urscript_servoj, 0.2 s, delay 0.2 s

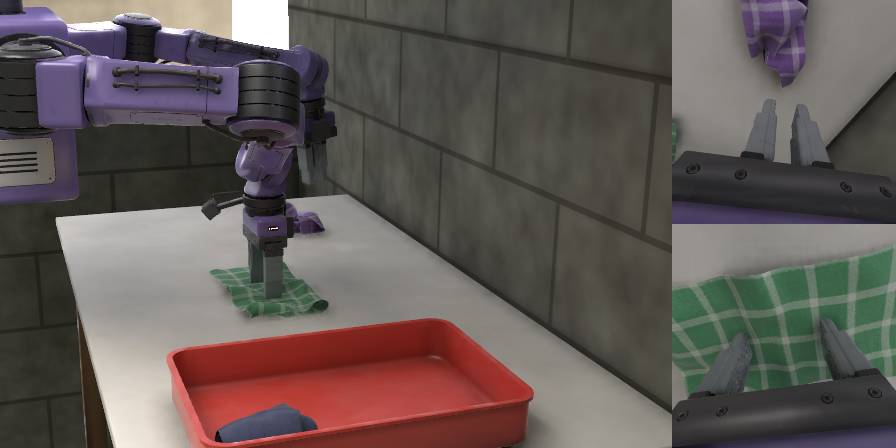R joints 89 19 65 99 -73 -77 101, 430 -22 13, 0 0 -100, -3 100 0, 74. L joints 91 44 80 78 -64 -91 -9, 610 262 122, 10 0 -99, 94 31 10, 20. Torso joints 765. Base. Camera 27 -1511 550, 32 91 -27, 94 -33 1
servoj([1.5562, 0.3348, 1.1364, 1.7199, -1.2711, -1.3473, 1.7571]) # right
rq_move(55) # right
servoj([1.5897, 0.7599, 1.3960, 1.3685, -1.1137, -1.5933, -0.1630]) # left
rq_move(201) # left
set_torso([0.765])
set_base([0.000, 0.000, 0.0000])

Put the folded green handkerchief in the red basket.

servoj([1.5495, 0.3332, 1.1322, 1.7174, -1.2827, -1.3394, 1.7574]) # right
rq_move(82) # right
servoj([1.5888, 0.7570, 1.3965, 1.3631, -1.1122, -1.5943, -0.1655]) # left
